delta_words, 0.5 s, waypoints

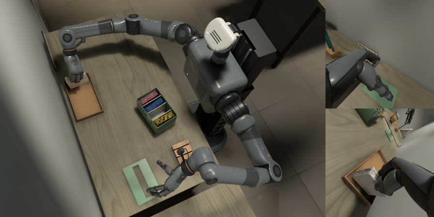R -381 1248 717, -30 94 -14, 53 4 -85, 13, tips 16 32 123, 25 62 124, 6 62 124, -13 57 121. L 35 1117 188, -70 67 26, 27 -9 96, 96, tips 17 13 122, 29 -106 123, 6 -107 125, -18 -107 121. Base. Camera 2158, 5 91 40, 100 -6 0

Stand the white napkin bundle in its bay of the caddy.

R right 11 up 90 near 4 close 12t501502500i500497500m500498500r500498500 L right 0 B500500500
